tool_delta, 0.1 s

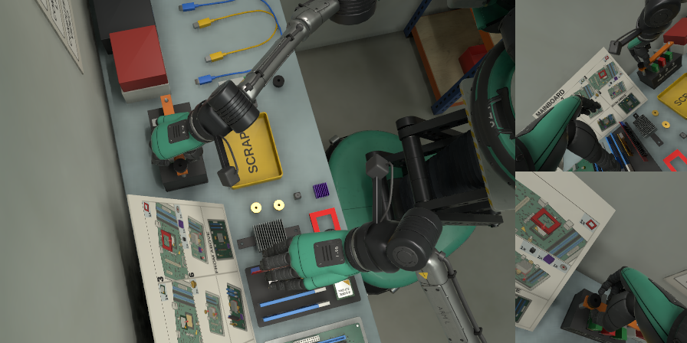R -97 885 254, 0 100 0, -99 0 -13, 17, tips 14 25 124, 15 70 125, 6 44 75, -10 40 66, -21 39 60. L 119 780 74, 0 100 0, 99 0 14, 96, tips 15 12 123, 21 -106 124, 4 -106 125, -12 -107 122, -28 -104 102. Base. Camera 1026, 6 96 26, 100 -6 0

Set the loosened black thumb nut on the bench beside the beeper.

R509500500501499539501t500500500i500500500m499500500r500500500l499500500 L498501500500500500500 B500500500
